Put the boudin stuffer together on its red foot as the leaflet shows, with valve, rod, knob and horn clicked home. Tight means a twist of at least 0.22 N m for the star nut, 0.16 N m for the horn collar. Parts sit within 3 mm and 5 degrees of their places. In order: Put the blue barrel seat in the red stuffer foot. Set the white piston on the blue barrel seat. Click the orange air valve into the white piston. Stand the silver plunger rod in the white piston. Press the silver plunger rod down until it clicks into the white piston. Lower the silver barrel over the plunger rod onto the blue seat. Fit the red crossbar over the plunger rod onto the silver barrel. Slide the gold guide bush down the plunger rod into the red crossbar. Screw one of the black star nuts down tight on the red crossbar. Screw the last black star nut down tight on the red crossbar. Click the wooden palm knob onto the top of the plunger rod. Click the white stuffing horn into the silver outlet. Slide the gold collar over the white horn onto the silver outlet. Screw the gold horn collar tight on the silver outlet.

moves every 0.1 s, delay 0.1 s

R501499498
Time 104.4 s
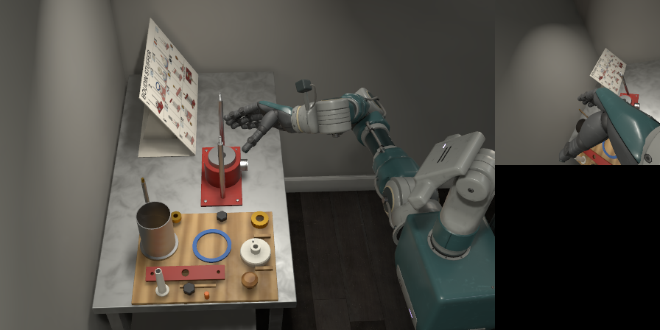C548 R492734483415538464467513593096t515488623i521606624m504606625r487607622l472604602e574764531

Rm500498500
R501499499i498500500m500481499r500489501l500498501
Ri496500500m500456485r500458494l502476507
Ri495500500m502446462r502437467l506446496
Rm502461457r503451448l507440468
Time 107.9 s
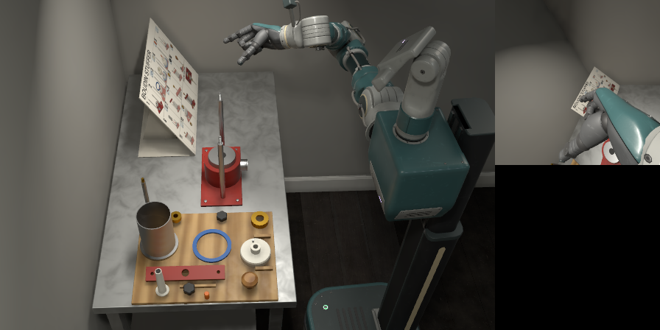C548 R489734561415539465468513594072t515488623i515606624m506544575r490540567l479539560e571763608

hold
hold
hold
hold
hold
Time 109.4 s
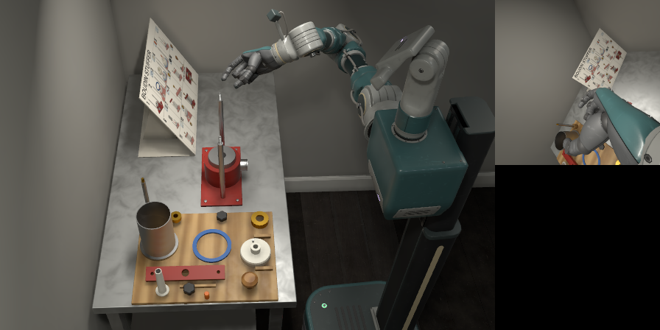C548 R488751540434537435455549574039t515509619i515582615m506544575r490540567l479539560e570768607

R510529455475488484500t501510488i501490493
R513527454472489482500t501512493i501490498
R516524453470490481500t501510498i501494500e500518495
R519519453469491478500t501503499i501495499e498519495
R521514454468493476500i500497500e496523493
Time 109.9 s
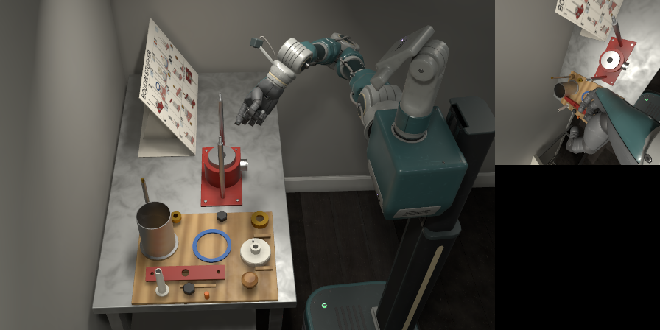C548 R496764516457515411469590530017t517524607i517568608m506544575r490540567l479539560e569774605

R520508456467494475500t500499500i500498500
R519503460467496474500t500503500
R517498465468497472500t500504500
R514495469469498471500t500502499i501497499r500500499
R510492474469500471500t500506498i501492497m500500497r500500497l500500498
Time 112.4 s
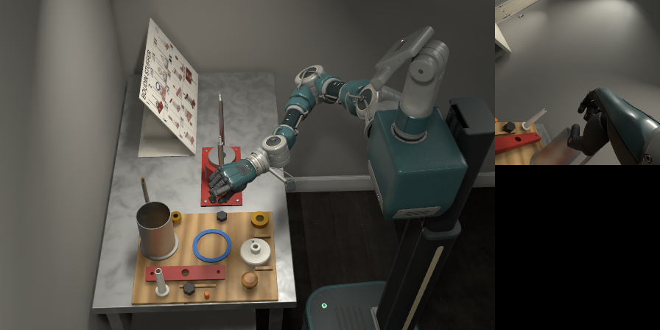C548 R475809487438572470447433448013t517527606i517566608m506544574r490540566l479539560e549794590

R505551497501513468500
R507550499504514468500e481507484
R509548501507514469500e480506482
R510541504510514472500e481506481
R510532506511512476500e482506481
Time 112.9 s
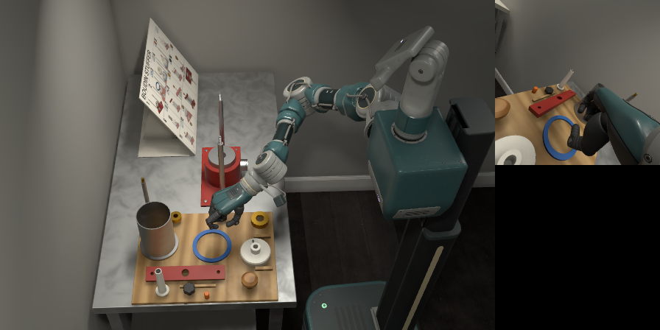C548 R480836488481597488410478464013t517527606i517566608m506544574r490540566l479539560e540798581

R508521506510510482500e485503485
R505512506508507488500
R503505503505504494500
hold
hold
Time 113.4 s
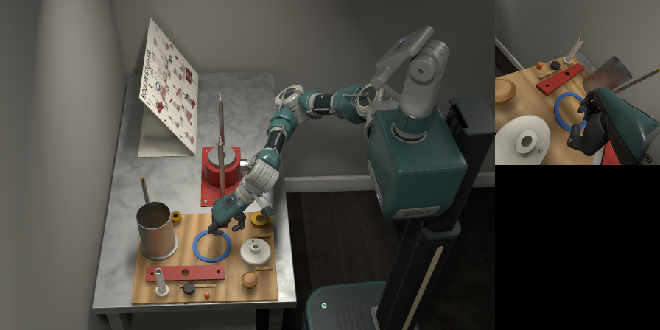C548 R483842491500600500404500473013t517527606i517566608m506544574r490540566l479539560e535799576

hold
R501500499
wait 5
R502499499
hold
hold
hold
R501511501
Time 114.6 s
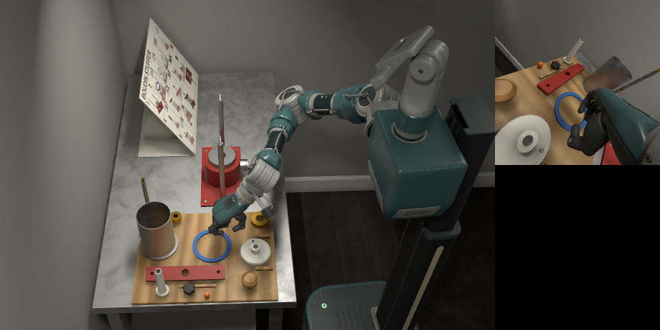C548 R484842491500600500404500473013t517527606i517566608m506544574r490540566l479539560e535799576

R501522503501501499500
R502528503
R501527501
R501523500500500500500
R501517499
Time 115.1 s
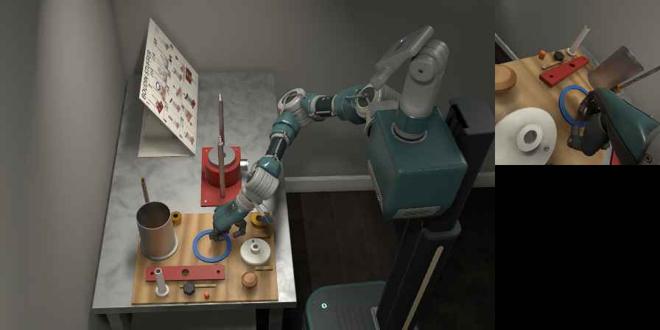C548 R484854492501600501404501474013t517527606i517566608m506544574r490540566l479539560e539803575

R501509499
hold
hold
Rt500503500i500498500
Rt500505500i500495500
hold
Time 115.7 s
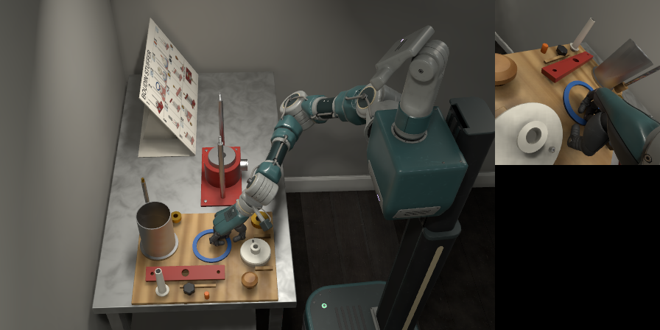C548 R484857492501600501404501474011t517529606i517566607m506544574r490540566l479539560e539804575

Ri500496500
Rt500502500i500496500
Ri500496500
Rt500502500i500496500
Rt500503500i500496500
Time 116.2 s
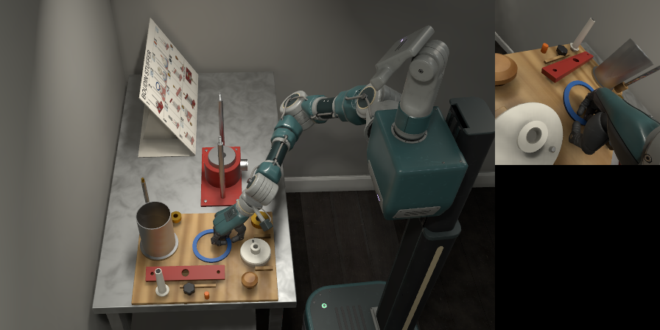C548 R484857492501600501404501474003t517533606i518559607m506544574r490540566l479539560e539804575

Rt500503500i500496500
Rt500500499i500499500
Rt501502498i501498498m500500498r500501498l500500498
Ri501497498m500500497r500500497l501500497
Rt501503499m500500497r500500497
Rt500503499i500497499m500500497r500500497l501501497
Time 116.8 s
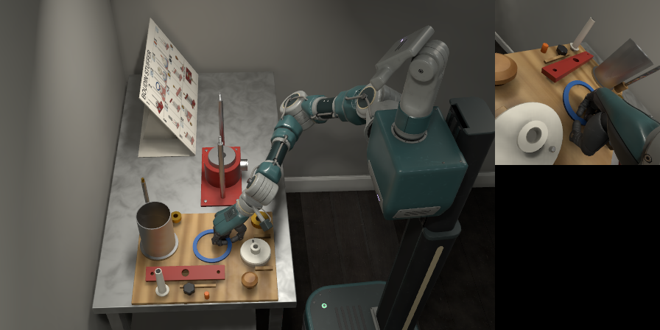C548 R484858492501600501404501474001t518534606i519558607m506544572r490540564l479539557e539804575

Rm500500497r500500497
Rm500500497r500500497l500500498
Rm500500497r500500497l500500498
R501498499
R501489499m500500497r500501498l500501498
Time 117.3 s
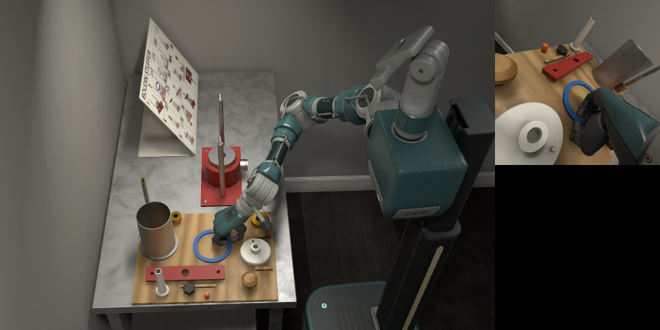C548 R484857492501600501404501474001t518535606i518557607m506544567r490540559l479540554e539804575

R500477499
R500465501e490486505
R499458502i500496499m500501499r499502499
R496453507
R492451512
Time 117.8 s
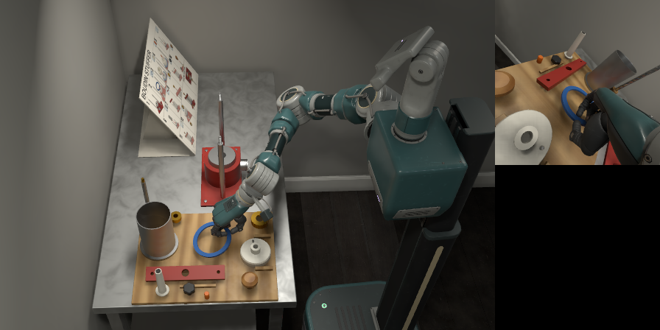C548 R483842493501600501404501474001t517535606i518557608m506544564r490542557l478541552e535798578

R488452517
R485455521t500504499i501495497
R482458524500501500500
R480460527500502500500
R477465530500503500500e501475513
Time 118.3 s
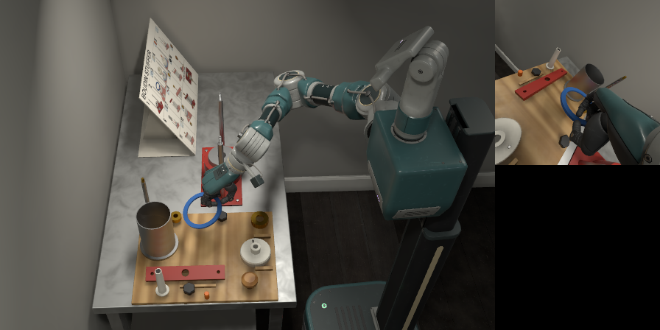C548 R475818504501600501403501475001t517535606i518557608m506545564r490542557l478541552e533785584

R475469534501504500500
R474475538501504500500
R475482540500504500500
R479491544500505500500
R486498547500505501500
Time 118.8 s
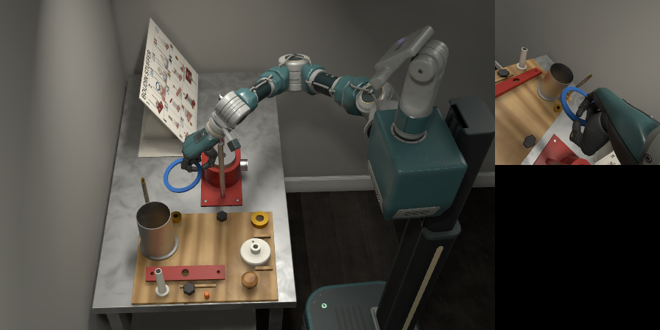C548 R462805524502600501402502481001t517535606i518557608m506545564r490542557l478541552e537776591

R499505548500505501500
R513510546501506501500
R527512540501506500500
R536512534500505500500
R543512528500504500500
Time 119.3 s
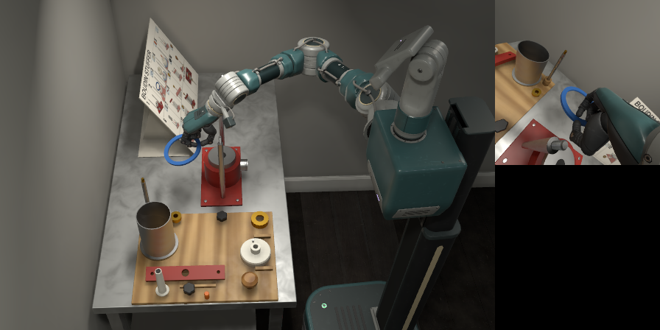C548 R467809547501600501400501491001t517535606i518557608m506545564r490542557l478541552e556767604

R545513523500504500500
R544517518500504500500
R539522514500503500500
R527527508500502499500
R515529504
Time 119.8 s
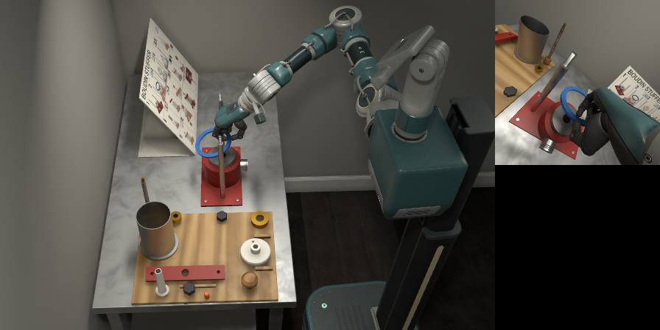C548 R488818558501600501400501498001t517535606i518557608m506545564r490542557l478541552e575749609

R506525501
R503518500
R502509499
R501502499
hold
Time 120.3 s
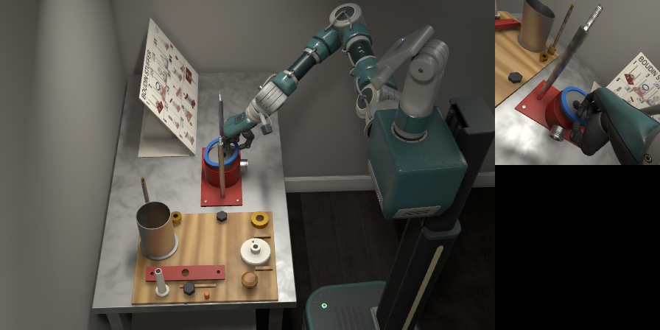C548 R490828559502600501400502498001t517535606i518557608m506545564r490542557l478541552e574750609

hold
hold
R501502499497501506500
R502506498494501511500
R504509497494500509500
R503510497
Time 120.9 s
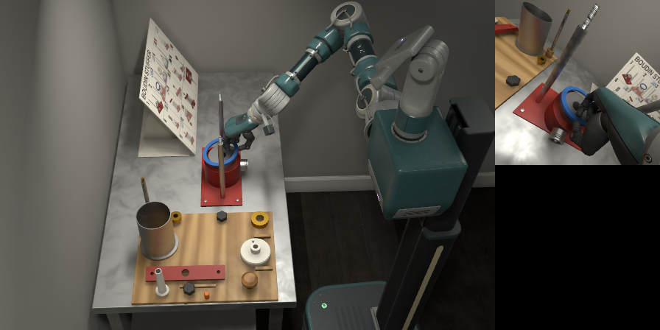C548 R490830559492600496400492499001t517535606i518557608m506545564r490542557l478541552e576748609

R501510499
R500509499t500503499i501495496
R500506499
hold
hold
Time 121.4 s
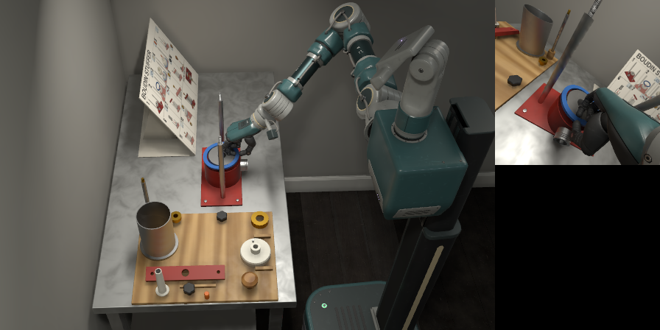C548 R490834558491599494400491499002t517534607i519557607m506545564r490542557l478541552e575750609

hold
Rt500502499i500498499
R501498499t500501500i500499500
Rt500499500i500501500
Rt500498500i500502500
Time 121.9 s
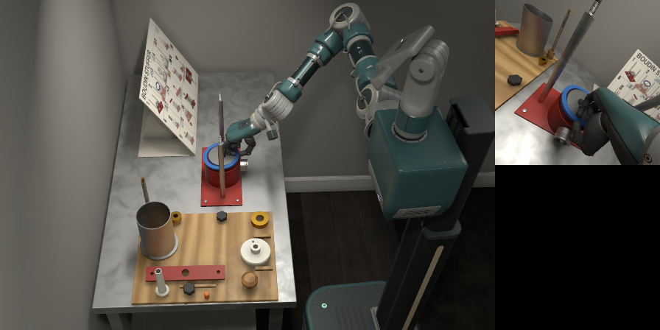C548 R490834558491599494400491499002t517534607i518557608m506545564r490542557l478541552e575750609

Rt500496500i499504500
R501498500t500496500i499505500m500500501r500500501l500500501
R501489500t500496500i499506500m500499505r500500503l500499504
R501480499m500500506r500500504l500499503
R501479499m500500506r500498506l500500503
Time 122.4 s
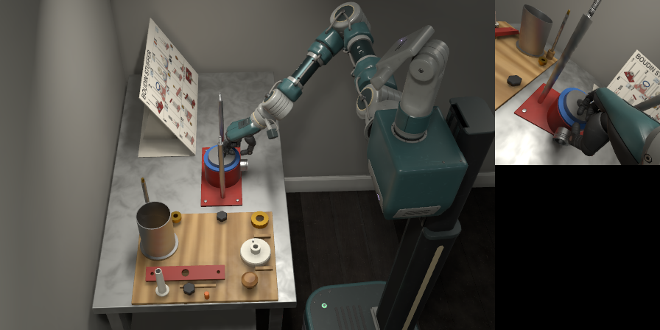C548 R490831559491599494400491499010t517529607i518564608m506544567r490542559l478540555e576747609

R501483498i500501500m500500505l500500503
R501490499r500498503l501500502
Rr500500502l501500502
R501499499m500500501
hold
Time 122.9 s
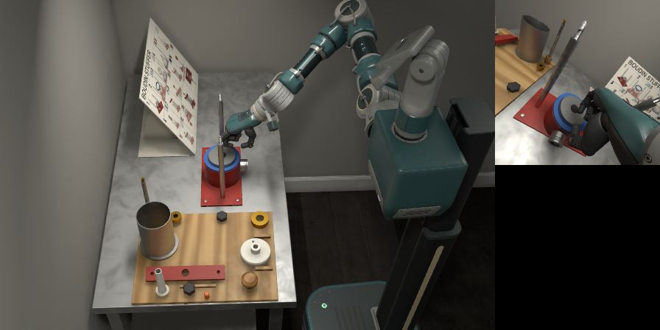C548 R490826559491599494400491499011t517528607i518565608m506544574r490540566l478540559e578745609

Rl500499501
Rt501497504i499504506m500500505
Rt501487514i499516515m499501521
Rt502472517i501529516m498522542
Rt499468511i504532508m500555543
Rt498474502i506522501m501551527
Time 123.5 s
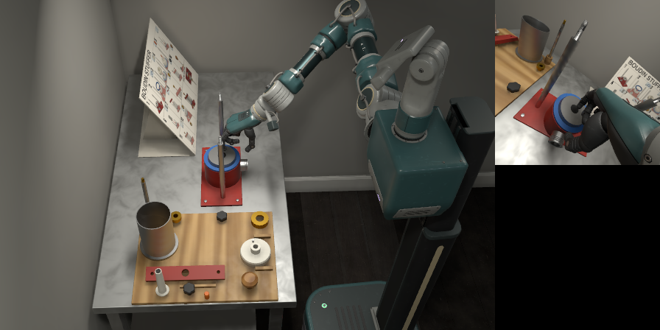C548 R490826558491599494400491499065t518501625i518596625m504567619r490541566l478539559e578745609

Rt497486499i506510499m502535506l501500500
Rm501517500
hold
hold
hold
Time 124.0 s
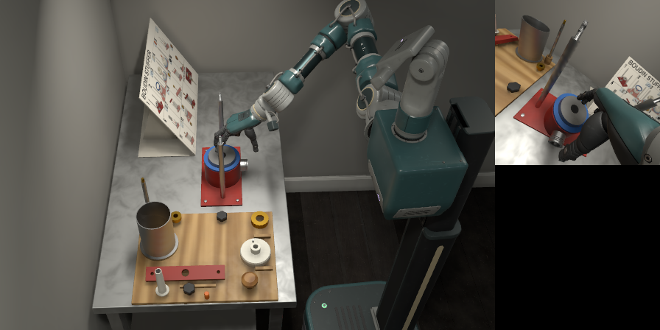C548 R490826558491599494400491499096t516488623i524606624m506606626r490541566l479539559e578745609

hold
R497488495t499511502i500495502m500495500
R493476491500501500500t499516501i500490501m500490499
R488465484497504499500t500516501i500488501m500489500
R484458478494506497500t500512500i500490500m500488500
R483455473492508495500t500512500i500490499m500488500
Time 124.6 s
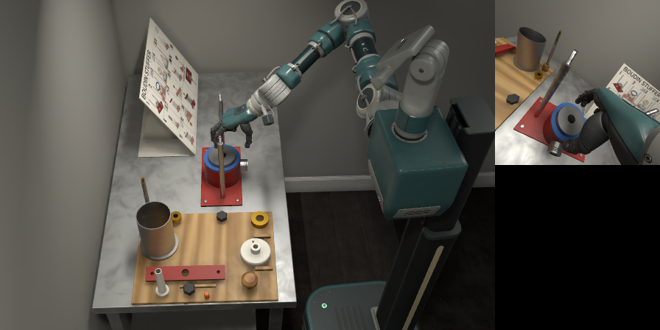C548 R485812553492599490400493504072t515506624i524593626m506593625r490541566l479539559e575748609

R485455471491509493500t500511500i500490500m500488500
R488457467490509492500t500506500i500489500m500488500e464532493
R491459463490509491500t500503500i500495500m500495500
R496464459492508491500t500502500i500495500m500495500
R501472454493508490500t500504500
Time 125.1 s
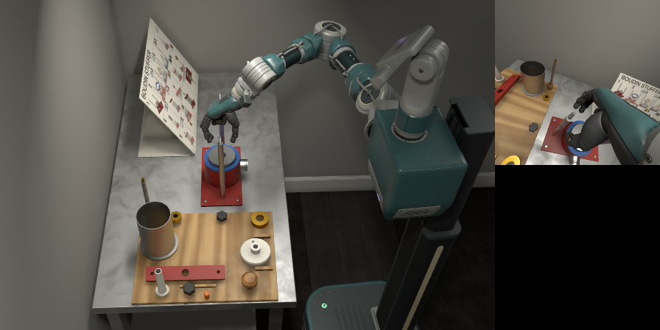C548 R480791534504596474403509520048t515516624i524580625m506579625r490541566l479539559e554765603

R507483451495507491500t502522495i499488498m500488497r500500498l500500498
R513494448497506492500t500504499i500497499m500497499r500499500l501500500
R519508450500505493500t500494501i500501501m500502501r500500501l500500501
R521519453502504494500i500505501e467512471
R522528457504503496500e473506475
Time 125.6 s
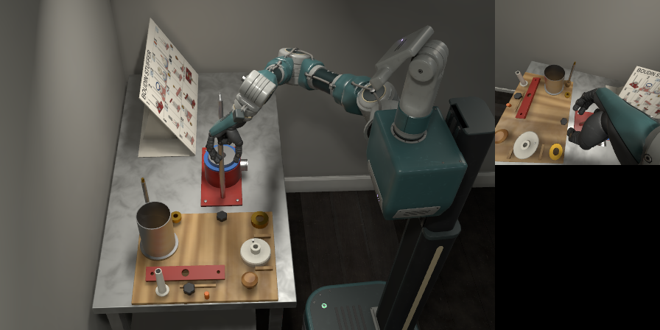C548 R487790508514594469408524530041t515519624i524576626m506575625r490540566l479539560e530774586

R522533460505503498500m500501500e476501477
R522538463507502501500e477497477
R521540466508502503500e476494474
R521543469508502505500e476497469
R520545471508501506500e477502465
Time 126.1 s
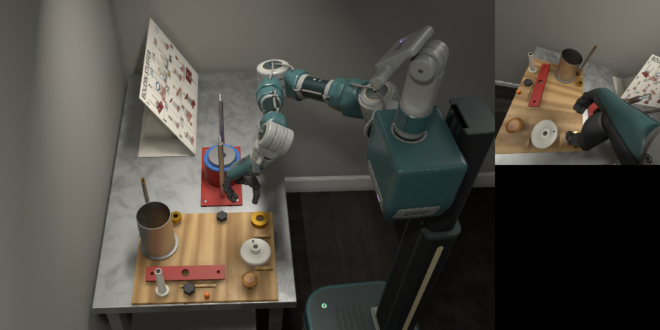C548 R497811490510598480409517537044t515517625i523577625m506576625r490540566l478539560e516773571

R518546474508501507500e478503462
R516545478508501507500e482509462
R512541484506500506500e491517470
R509536489503500505500e498519481
R505528495
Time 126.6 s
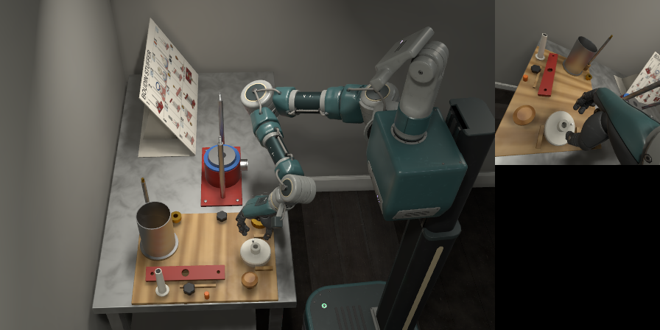C548 R503833481498600492408502539044t515517625i523577625m506576625r490540566l478539560e509779554

R502520498501500501500
R501510499
R501503499
hold
hold
hold
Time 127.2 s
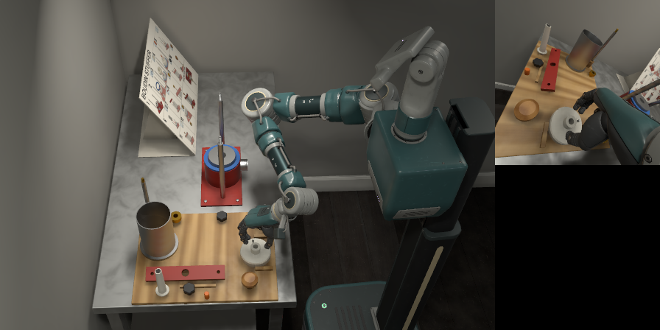C548 R504838480497600492408501539044t515517625i523577625m506576625r490540566l478539560e509782553

R500507499
R498515500499500500500t500504500i500497500m500497500
R499517500t500506500i500495500m500495500
R500514500m500495500
R501508499t500505500i500495500m500495500
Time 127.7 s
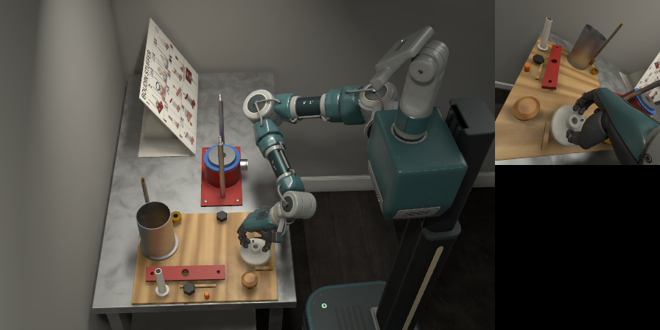C548 R503845481498600492408501539035t515522625i523572625m506572625r490540566l478539560e511785554

Rt500505500i500495500m500495500
Ri500495500m500495500
Rt500505500i500495500m500495500
Rt499505500i500495500m500495500
R501500499t499500500i500495500m500500499
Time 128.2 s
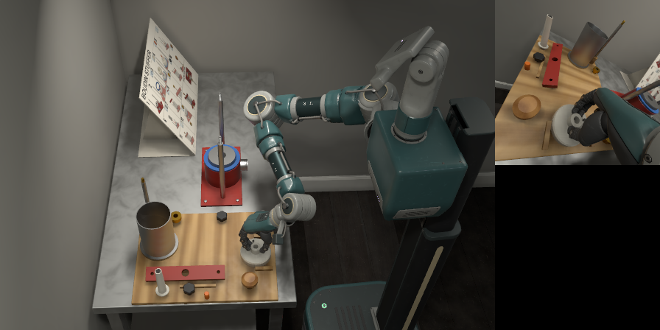C548 R503845481498600492408501539023t515528625i523565625m506566626r490540566l478539560e511785554

Ri500497500m500500499
Rt501512497i500496499m500493498r500500499l500500499
Rt502522493i499493497m500489496r500500497l501500497
Rt502520494m500490497
R501498499t502521493i499492497m499489496r500500497l501501497
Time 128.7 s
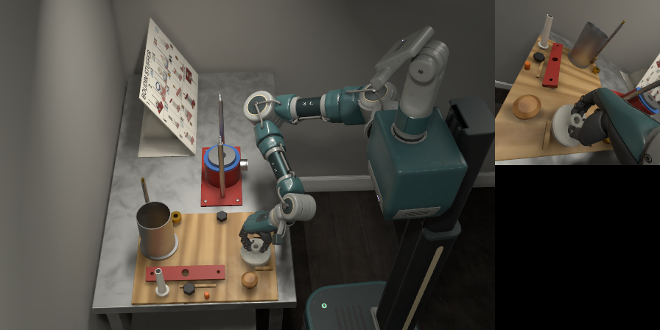C548 R503846481498600492408501539020t515529624i524563625m507565625r490540564l479539557e511785554

R501487499r500500497
R500475500r500500497l501500498e495486503
R492465506t502521493i498491497r500500497l500500498e495477510
R483460513t502522492i498490497m500488495l500500498e499472519
R475460520t503525491i498489496m500486494r500501497l500500498e504470528
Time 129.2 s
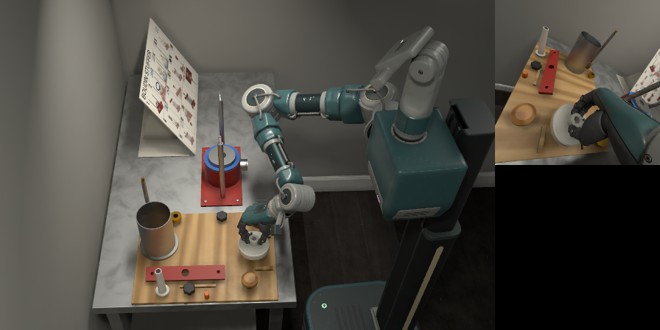C548 R499832483498600491408501539019t515530624i524563625m506565625r490540560l479540554e510777558

R470463523t503528490i498487496m500485494l500501498e508471532
R467467526r500501498l500501498e511472531
R466470528r500501498e514475531
R466472530500502501500t503527489l500501499e516479529
R465474532500503501500e517482527
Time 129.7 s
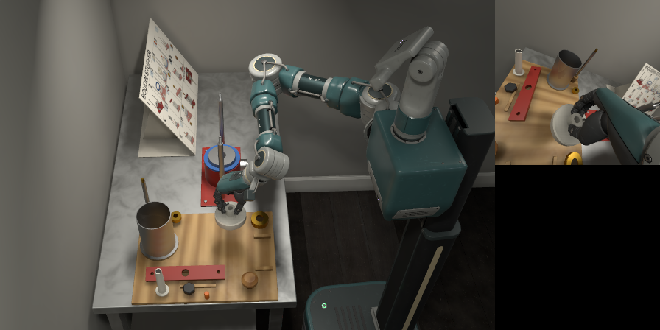C548 R482816498498600491408501540018t516531624i524563625m506565626r490542557l478541551e516763574

R466476534500504501500i497487495r499501499e517483524
R467479536500505500500
R469481539500505500500
R472484542501505501500
R477488546501505501500
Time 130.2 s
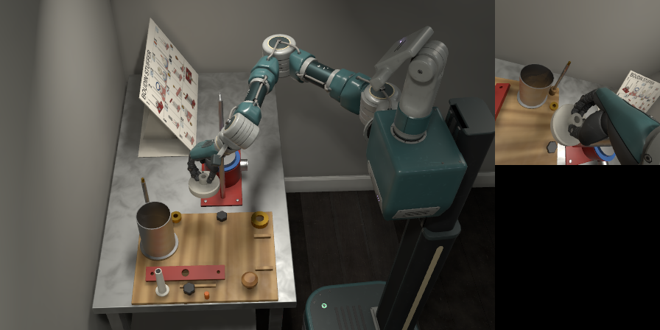C548 R465805518497600492412501547019t516531624i523563625m506565626r489542556l478542551e524757585

R483492548500505501500
R494497550500505500500e530495525
R505501551500505500500
R518505548500504500500
R528509543500504500500
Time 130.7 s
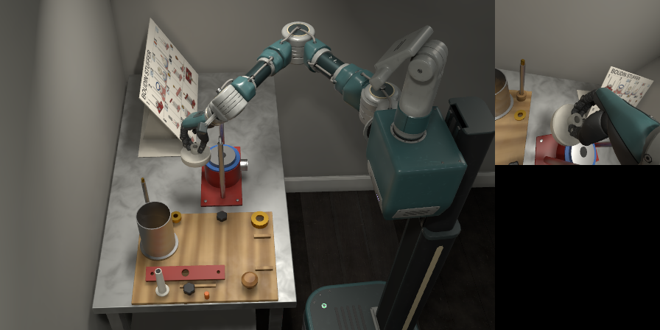C548 R463805544496600491416502555019t516531624i523563625m506565626r489542556l478542551e541756598

R535514535
R536518528
R529523518
R519525509
R509523502
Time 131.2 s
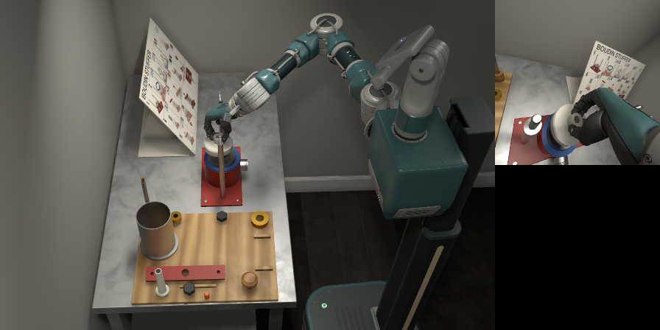C548 R478816558496600492417501556019t516531624i523563625m506565626r489542556l478542551e559756606

R503517500
R501509499
R501502499
hold
hold
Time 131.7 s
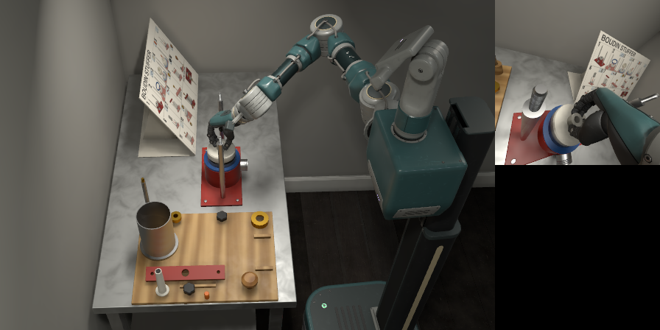C548 R479821558496600492417502556019t516531624i523563625m506565626r489542556l478542551e559757606

hold
R501501499503499500500t502526490i498486495r500501500
R502503499506498500500
R502505498506498500500
R501505498
R501503499
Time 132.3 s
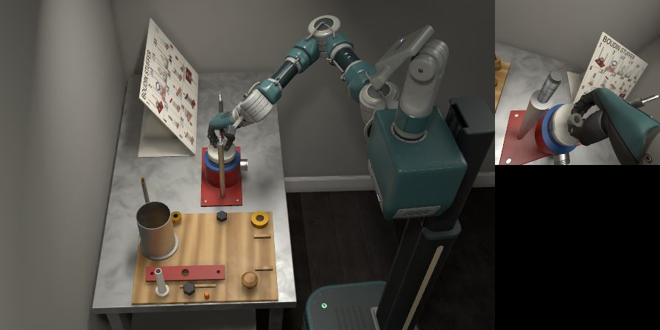C548 R479822558496600498416498555019t516531624i524563625m506565626r490543556l478542551e557758605

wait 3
Rt501520493i498490497m500488495
R501498499t500507498i499496499m500496498
Rt500499500i500501500m500501500
Rt500499500i500501500m500501500
Rt500499500i500502500m500502500
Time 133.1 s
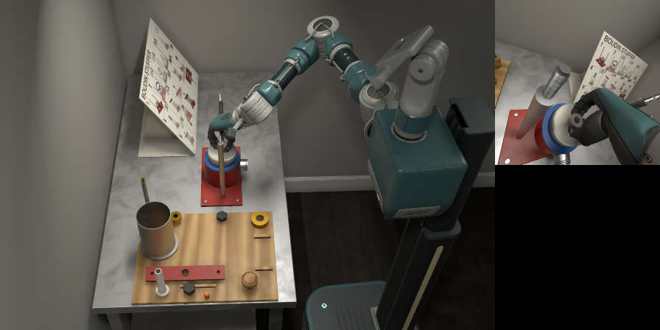C548 R479823558497600498416498555023t515528624i524565625m506567626r490543556l478542551e557758605

R501497499t500499500i500502500m500502500
R501492499t500495500i500506500m500505500r500499501l500499501
R501487499t500490500i500510500m500508500r500500503l500500503
R501485499t500492500i500507500r500499504l501498505
R501487499i500504500m500503499l501499503
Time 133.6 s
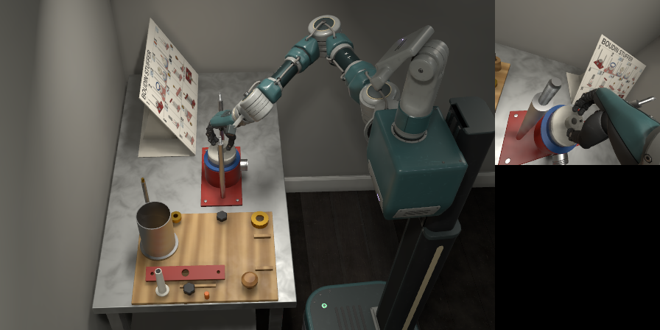C548 R479819558496600498416498555040t515520624i524574625m506575626r490542559l478541554e558757605

R501493499r500497504l501498505
R501497499r500498504
Rr500499505
Rr500500502
Rr500500501l500500501
